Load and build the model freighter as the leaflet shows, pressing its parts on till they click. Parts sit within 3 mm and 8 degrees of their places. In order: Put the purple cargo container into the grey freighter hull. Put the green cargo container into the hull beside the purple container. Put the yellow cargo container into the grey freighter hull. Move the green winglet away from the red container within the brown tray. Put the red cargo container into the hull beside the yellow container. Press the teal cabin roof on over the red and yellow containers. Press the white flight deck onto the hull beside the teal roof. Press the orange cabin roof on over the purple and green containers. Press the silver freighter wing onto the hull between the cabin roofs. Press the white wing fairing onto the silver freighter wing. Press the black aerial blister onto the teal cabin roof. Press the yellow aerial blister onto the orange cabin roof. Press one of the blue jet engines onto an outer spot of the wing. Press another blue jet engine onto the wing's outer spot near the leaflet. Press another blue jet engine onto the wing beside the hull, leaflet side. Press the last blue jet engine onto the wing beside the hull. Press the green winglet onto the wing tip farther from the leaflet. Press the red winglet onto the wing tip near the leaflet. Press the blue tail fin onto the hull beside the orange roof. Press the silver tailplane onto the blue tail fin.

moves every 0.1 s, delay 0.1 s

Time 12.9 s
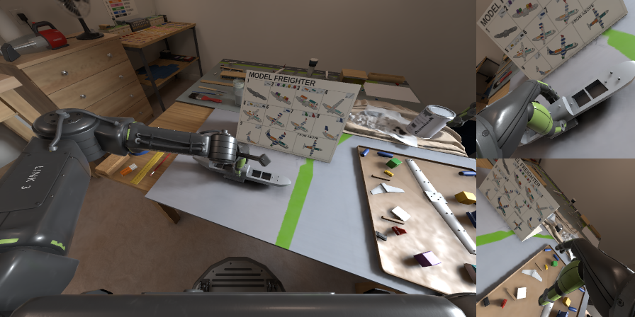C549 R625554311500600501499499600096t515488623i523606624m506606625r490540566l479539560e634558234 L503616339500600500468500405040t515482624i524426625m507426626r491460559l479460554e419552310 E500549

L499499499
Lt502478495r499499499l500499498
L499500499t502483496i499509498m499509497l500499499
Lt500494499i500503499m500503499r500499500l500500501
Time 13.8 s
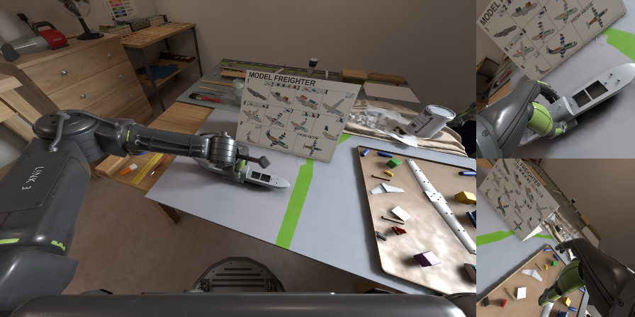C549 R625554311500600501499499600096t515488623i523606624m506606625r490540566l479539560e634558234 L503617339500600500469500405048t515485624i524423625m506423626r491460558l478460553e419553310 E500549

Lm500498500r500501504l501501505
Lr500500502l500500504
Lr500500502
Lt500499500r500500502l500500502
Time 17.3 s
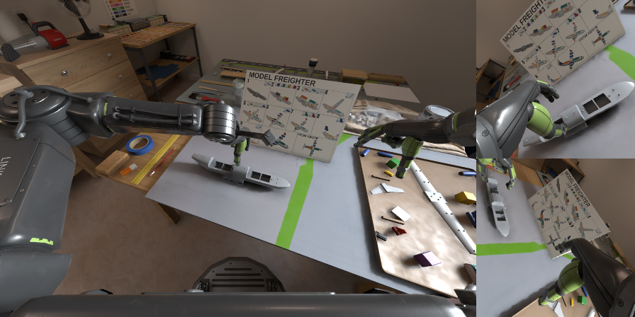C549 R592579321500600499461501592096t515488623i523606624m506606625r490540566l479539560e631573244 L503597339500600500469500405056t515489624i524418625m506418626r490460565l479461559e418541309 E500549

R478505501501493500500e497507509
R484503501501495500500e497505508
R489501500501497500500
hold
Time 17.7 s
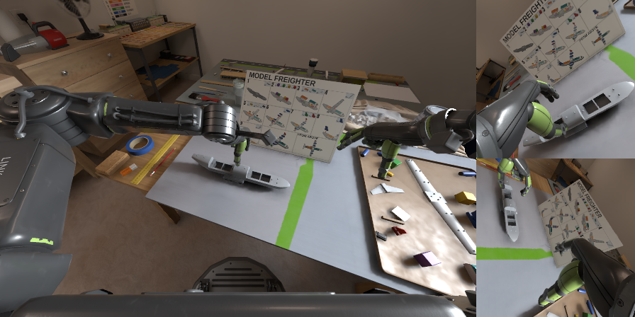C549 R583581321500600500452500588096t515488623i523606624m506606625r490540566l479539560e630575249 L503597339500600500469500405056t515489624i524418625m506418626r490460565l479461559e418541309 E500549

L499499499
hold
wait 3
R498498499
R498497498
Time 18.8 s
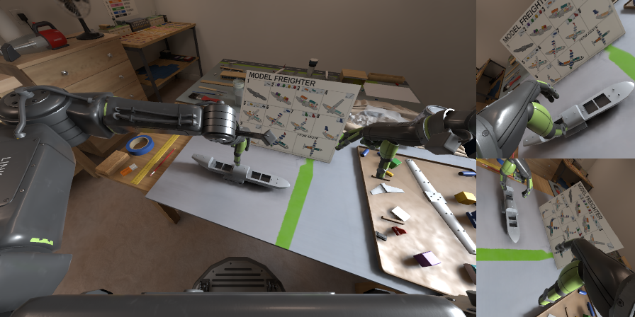C549 R583581321500600500452500588096t515488623i523605624m506606625r490540566l479539560e630575249 L503597339500600500469500405056t515489624i524418625m506418626r490460565l479461559e418541309 E500549

R479504506500501500500 L484499499
R464508510500503500500t500513501i501488500m500488500e492505527 L474499500t500495500i500505500m500506500
R452512514500505500500t500511500i501489500m500488500e482517542 L466499499t500496500i500505500m500506500
R444514518500505500500t500512500i500488500m500488500e471524552 L464499499t500496500i500505500m500506500
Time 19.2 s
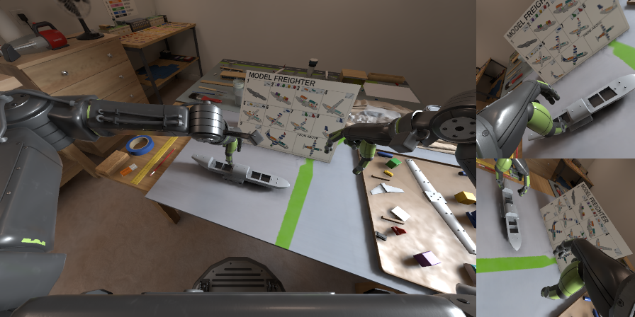C549 R571585325500600500455500589073t515502625i524589625m506592625r490540566l479539560e628575256 L495597339500600500469500405044t515483624i524423625m506425626r490460565l479461559e411541306 E500549

R440514519500505500500t500512500i500488500m500488500 L466499499t500496500i500505500m500506500
R443514517501505500500t500510500i500495500m500493500 L474500499t500496500i500505500m500506500
R450512514501504500500t500503500i500497500m500495500 L482500499t500496500i500505500m500506500
R463509510500503500500t500502500m500496500 L491499499t500496500i500505500m500506500
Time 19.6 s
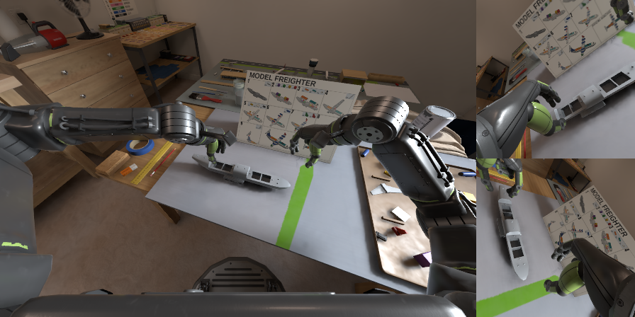C549 R547591333500600499461501592047t515516625i524577625m506579625r490540566l479539560e614585278 L482598338500600500468500405032t515479624i524430625m506433626r490460565l479461559e399542298 E500549

R476506507500502500500t500502500i500498500m500498500 Lt500495500i500505500m500506500
R488503503t501512498i499493499m500494498r500500498l500500498 Lt500495500i500505500m500506500
Rt500504500i500498500m500497500r500500499l500500499 Lt500495500i500505500m500506500
Rt500498500i500502500m500501500 Lt500495500i500505500m500506499
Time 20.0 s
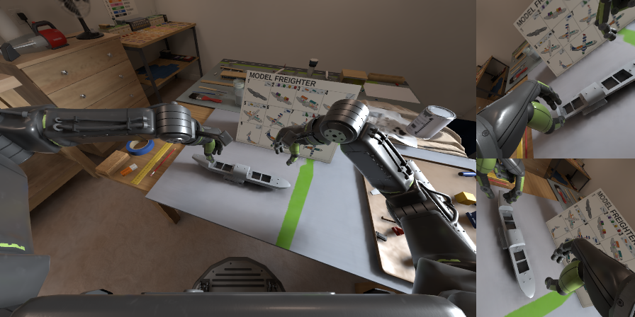C549 R537594336500600499464501593035t516523624i523572625m506573624r491540565l479539559e604588287 L481598338500600500468500405019t515473625i524437625m506441626r490460565l479461559e397543297 E500549

Rr500500501l500500501 Lt500495500i500506500m500506499
Rm500502500 Lt499495500i500506500m500506500
Lt499495500i500506500m500504500
L500499499t500495500i500506500
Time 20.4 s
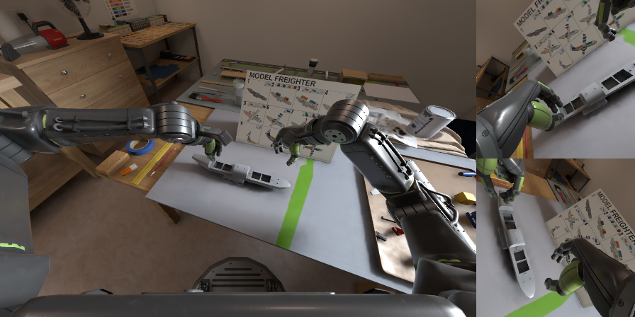C549 R538594336500600499464501593042t515518624i524575625m506576625r491540566l479539560e604589287 L481597339500600500468500405006t515467625i524444626m506448626r490460565l479461559e397543297 E500549

R501499499 Lt500494500i500505500
Lt500494500
Lt500494500
Lt500496499i499503499m500502499
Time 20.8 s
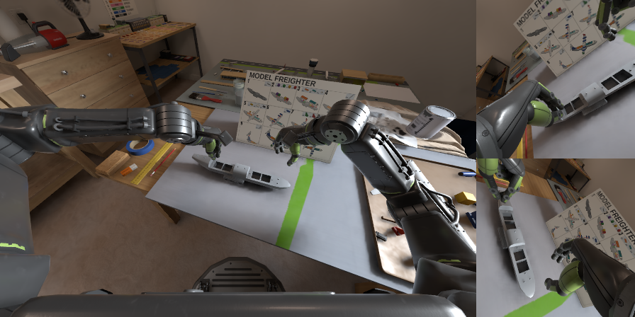C549 R538594336500600499464501593042t515518624i524575625m506576625r491540566l479539560e604589287 L481597338500600500468500405000t515460625i524449626m506449625r490460565l479461559e398543297 E500549

L500499499t501491497i498505498m499504498r500499499l500500499
Lt501493497i499504498r500500497l501500497
Lt500497498i500502499m500502499 B498501500
Lr500500497l500500497 B489506501
Ll500499498 B475513502
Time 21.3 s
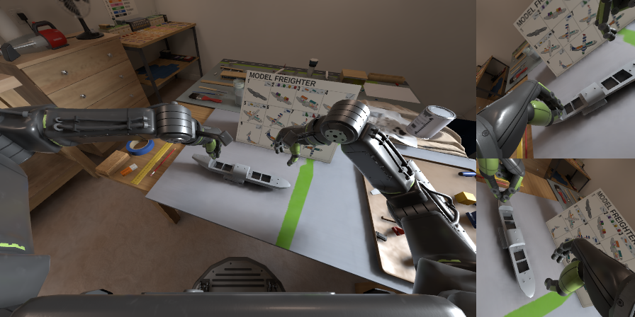C549 R538594335500600499464501593042t515518624i524575625m506576625r491540566l479539560e604588286 L481598338500600500468500405000t515459624i524450625m506450625r490460563l479461557e397543297 E500549

Lr500499498 B462519502
B454523503
B451524503
Lr499499500 B454523503
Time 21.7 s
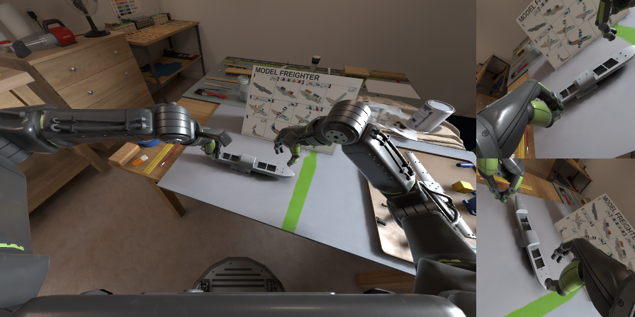C550 R538594335500600499464501593042t515518624i524575625m506576625r491540566l479539560e604588286 L480597337500600500469500405000t515459624i524451625m506450625r491459561l479460555e397542296 E500549

B462519503
L501501503500500500500 B474513502
B488506501
hold
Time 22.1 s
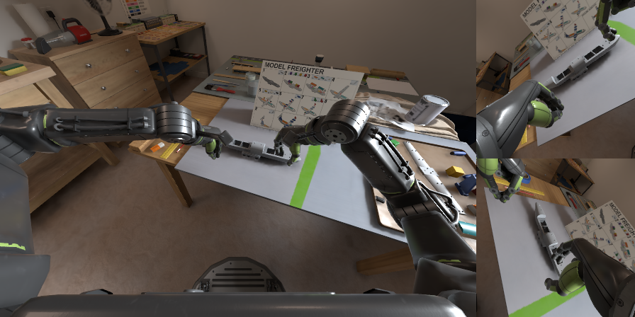C549 R538593336500600500464500593042t515518624i524575625m506576625r491540566l479539560e605589288 L481597339500600500468501405000t515459624i524451625m506450625r490459561l479460555e398543299 E500549

hold
hold
hold
hold
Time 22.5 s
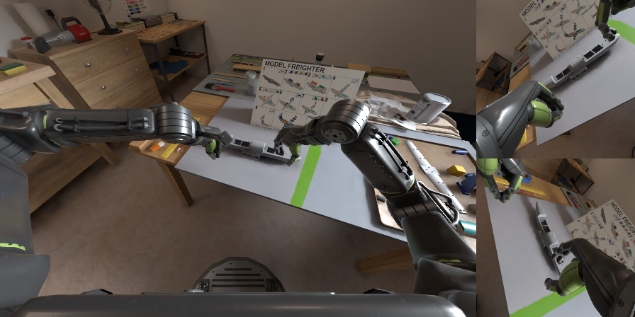C550 R538594335500600499464501593042t515518624i524575625m506576625r491540566l479539560e604588286 L481598338500600500468500405000t515459624i524451625m506450625r490459561l479460555e397543297 E500549

R500488498
R504480497e505484506
R518483486500501500500e524479490
R535491474500502500500
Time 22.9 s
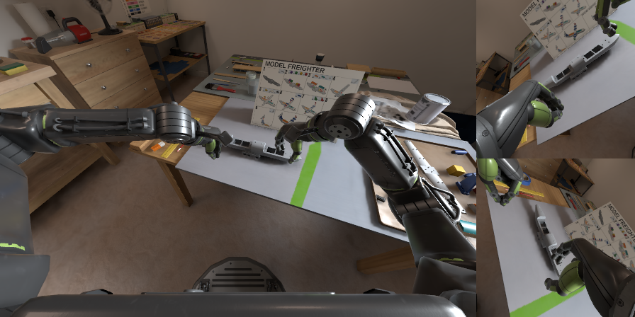C549 R538590335500600499464501593042t515518624i524575625m506576625r491540566l479539560e605585288 L481597339500600500468500405000t515459624i524451625m506450625r490459561l479460555e398543297 E500549

R547496466500502500500
R550499465500502500500e542488439
R538499473500502500500e531487448
R524499484e520486463
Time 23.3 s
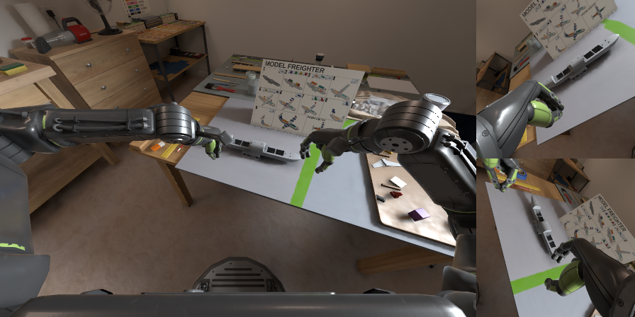C549 R557588322500600500467500594042t515518624i524575625m506576625r491540566l479539560e622579269 L481597338500600500468500405000t515459624i524451625m506450625r490459561l479460555e397543297 E500549

R518499489499501500500
R518499489
R517499489e513478467
R517499489500501500500e507489472
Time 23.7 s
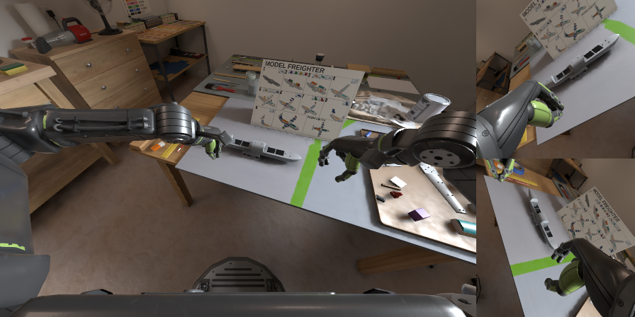C549 R567588316500600500468500595042t515518624i524575625m506576625r491540566l479539560e631571253 L481598339500600500468500405000t515459624i524451625m506450625r490459561l479460555e397543297 E500549

R520499488e499516477
R525499487e491537481
R528499486500501500500
R529499486500502499500
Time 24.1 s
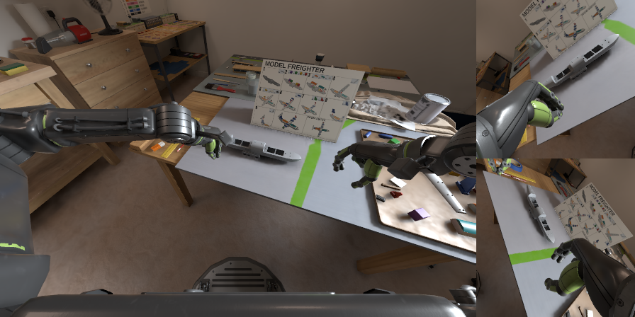C549 R576587312500600500469500595042t515518624i524575625m506576625r491540566l479539560e631576242 L481597339500600500468500405000t515459624i524451625m506450625r490459561l479460555e397543297 E500549

R539499484500502499500
R552499481499502499500e486528476
R560500481499502500500e491513471
R562500485499503499500e496502473
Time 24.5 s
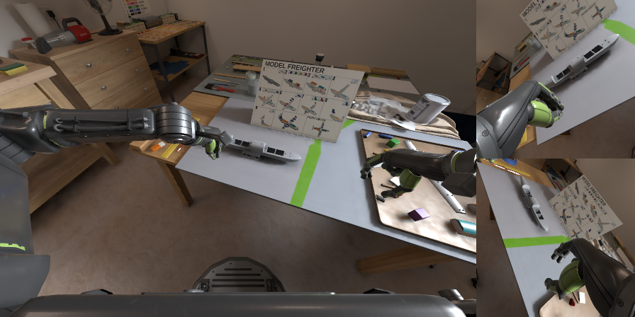C549 R594587305500600501472499596042t515518624i524575625m506576625r491540566l479539560e624591233 L481598339500600500468500405000t515459624i524451625m506450625r490459561l479460555e397543297 E500549

R563499490500503499500e501493479
R564499495500502499500e504490488
R563502498500502499500
R559506498500502499500
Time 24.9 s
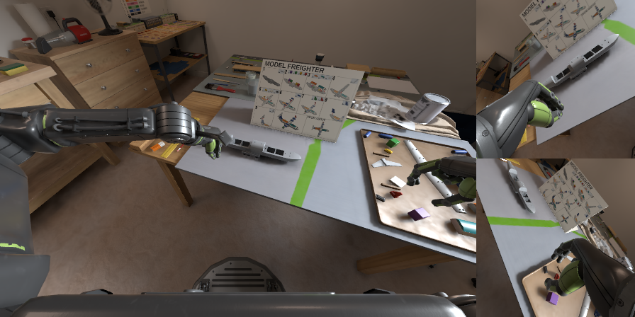C549 R621587301500600501475499597042t515518624i524575625m506576625r491540566l479539560e624590224 L481597339500600500468500405000t515459624i524451625m506450625r490459561l479460555e397543298 E500549

R547516498500502499500
R532526499
R518532499
R507532500
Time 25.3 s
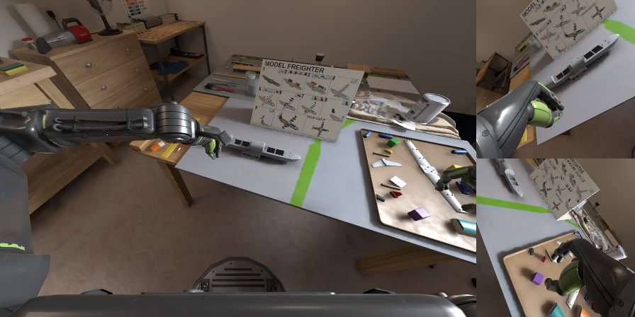C549 R642594300500600501477499597042t515518624i524575625m506576625r491540566l479539560e623590223 L481597339500600500468500405000t515459624i524451625m506450625r490459561l479460555e397543297 E500549

R502528500
R500523500
R499514500500501500500
hold
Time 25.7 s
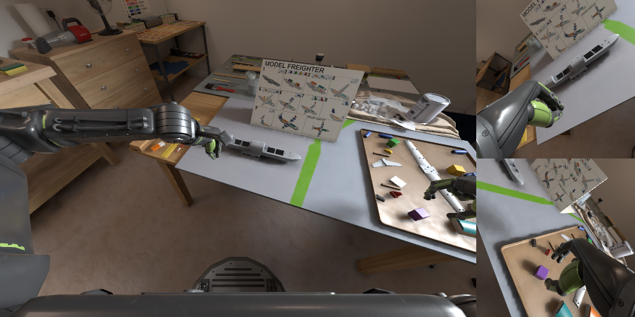C549 R645607300500600501478499597042t515518624i524575625m506576625r491540566l479539560e620595221 L481597339500600500468500405000t515459624i524451625m506450625r490459561l479460555e397543297 E500549

hold
hold
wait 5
R498498502
R498498503499499500500
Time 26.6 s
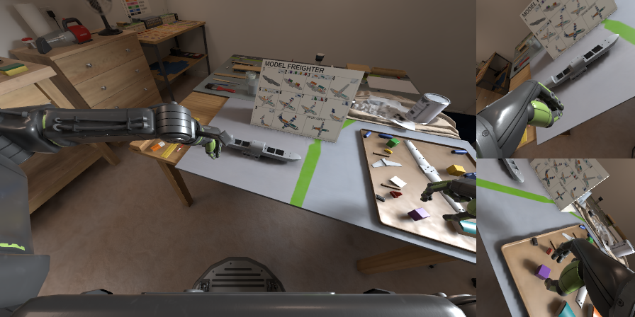C549 R645608300500600501478499598042t515518624i524575625m506576625r491540566l479539560e619596221 L481597339500600500468500405000t515459624i524451625m506450625r490459561l479460555e397543298 E500549

R499498503
R499498501
hold
hold
hold
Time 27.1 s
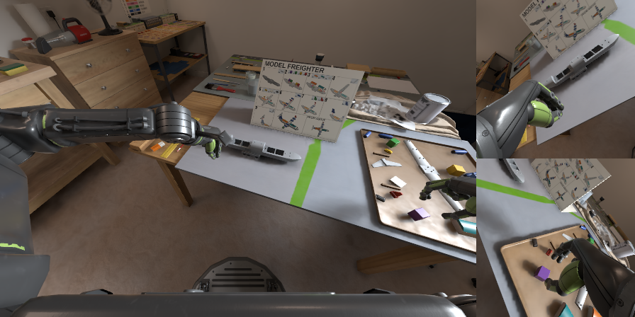C549 R644608301500600500477500597042t515518624i524575625m506576625r491540566l479539560e620595221 L481597339500600500468500405000t515459624i524451625m506450625r490459561l479460555e397543298 E500549

hold
R500499500500501500500
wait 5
R499499499
hold
hold
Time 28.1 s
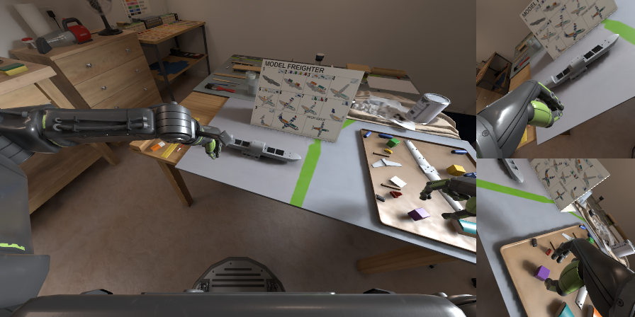C549 R644608301500600500478500598042t515518624i524575625m506576625r491540566l479539560e620595221 L481597339500600500468500405000t515459624i524451625m506450625r490459561l479460555e397543297 E500549

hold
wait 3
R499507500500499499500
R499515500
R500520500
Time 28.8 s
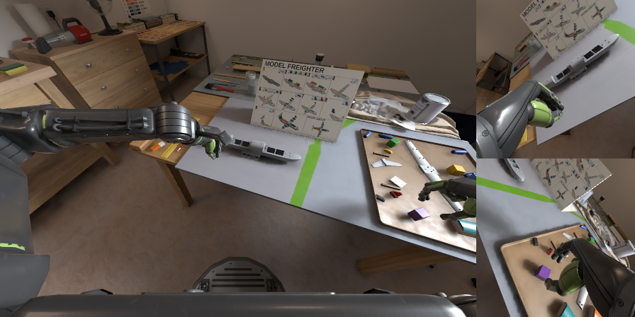C549 R644611301500600500477500597042t515518624i524575625m506576625r491540566l479539560e620595221 L481597339500600500468500405000t515459624i524451625m506450625r490459561l479460555e397543297 E500549

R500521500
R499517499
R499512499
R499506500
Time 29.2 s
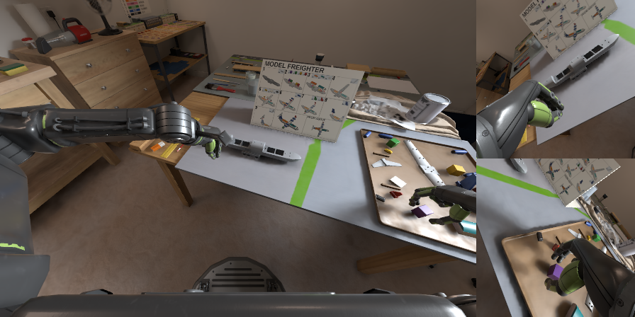C549 R644619301500600500477501597042t515518624i524575625m506576625r491540566l479539560e617599220 L481597339500600500468500405000t515459624i524451625m506450625r490459561l479460555e397543297 E500549

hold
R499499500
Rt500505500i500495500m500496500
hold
